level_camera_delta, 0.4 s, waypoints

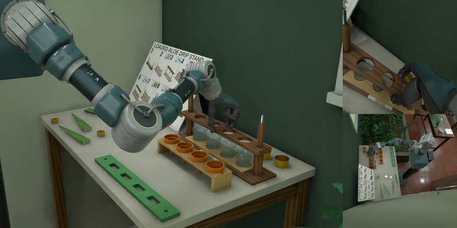R 167 492 1203, 0 100 0, 84 0 55, 53, tips 15 12 125, 23 80 126, 6 80 125, -10 43 56, -22 42 51. Base. Camera 595, 0 35 94, 100 -1 0

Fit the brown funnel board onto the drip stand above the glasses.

R500494500500501500514t500491500i500510500m500510500r500499502l500499503 B499501500
